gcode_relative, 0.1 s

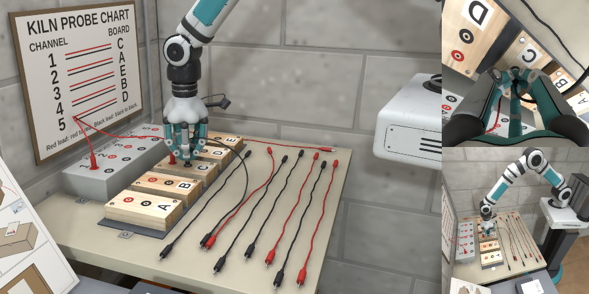R 614 105 66, 0 -1 -100, 5 100 -1, 5, tips 0 -9 146, 9 -2 147, 6 9 146, -7 10 146, -10 -3 147. Base. Camera 34 858 468, 50 -78 -38, -84 -54 0

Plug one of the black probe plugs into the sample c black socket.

G91 G1 X0.1 Y0.0 Z-2.1 A0.0 B0.0 C0.0 S30.8
